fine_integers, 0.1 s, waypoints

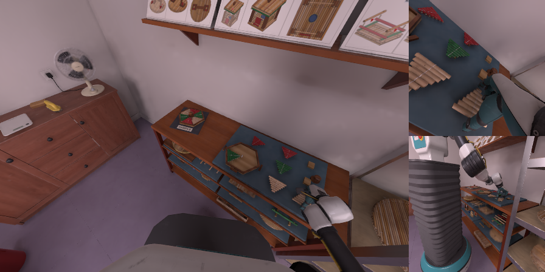R 334 -462 844, 1 0 -100, 88 -47 1, 63, tips 15 -6 125, 15 99 126, 6 44 74, -10 40 66, -22 39 60. Base. Camera 66 4 1559, 65 8 -75, 12 -99 0
33428,-46200,84377,26934,16109,79,6277,1486,-620,12467,1480,9944,12567,614,4368,7397,-992,4015,6584,-2155,3899,5985,0,0,0

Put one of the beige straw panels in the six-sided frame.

33442,-46102,84399,26926,16260,120,5790,1486,-220,12467,1480,9744,12567,616,4377,7322,-994,4022,6568,-2119,3912,5911,-16,-10,3
